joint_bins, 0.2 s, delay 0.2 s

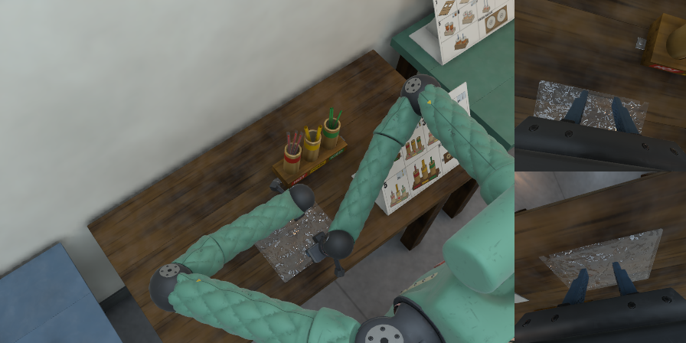R joints 76 20 -121 125 -144 81 -60, 492 37 64, 38 -1 -93, 1 100 0, 44. L joints 72 32 -107 112 -133 72 92, 648 36 64, 28 -1 -96, -1 -100 0, 44. Torso joints 847. Base. Camera 27 617 1876, 39 -29 -87, -60 -80 0

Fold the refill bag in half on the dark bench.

124 126 126 123 124 126 128 103 124 127 127 123 125 125 127 102 128 128 128 128
